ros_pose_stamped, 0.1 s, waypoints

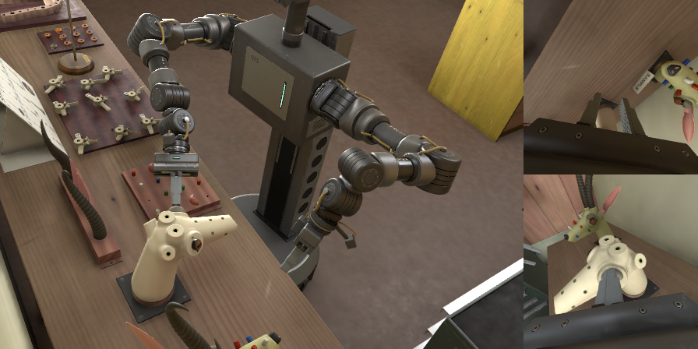R 645 217 235, 53 73 -42, 81 -59 0, 0. L 532 511 204, 50 -9 -86, 82 35 45, 34. Base. Camera 1166 901 1162, -56 -46 -68, -72 68 13
right_pose: {position: {x: 0.6447, y: 0.2169, z: 0.2353}, orientation: {x: -0.752, y: -0.383, z: -0.478, w: 0.244}}
right_gripper: {position: 0.0000}
left_pose: {position: {x: 0.5320, y: 0.5111, z: 0.2043}, orientation: {x: 0.560, y: 0.785, z: 0.112, w: 0.241}}
left_gripper: {position: 0.0342}
base: {forward: 0.0000, left: 0.0000, turn_left: 0.000}

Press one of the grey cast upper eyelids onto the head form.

right_pose: {position: {x: 0.6530, y: 0.2256, z: 0.2293}, orientation: {x: -0.753, y: -0.380, z: -0.477, w: 0.247}}
right_gripper: {position: 0.0004}
left_pose: {position: {x: 0.5316, y: 0.5108, z: 0.2046}, orientation: {x: 0.560, y: 0.785, z: 0.112, w: 0.241}}
left_gripper: {position: 0.0352}
base: {forward: -0.0001, left: 0.0000, turn_left: -0.001}
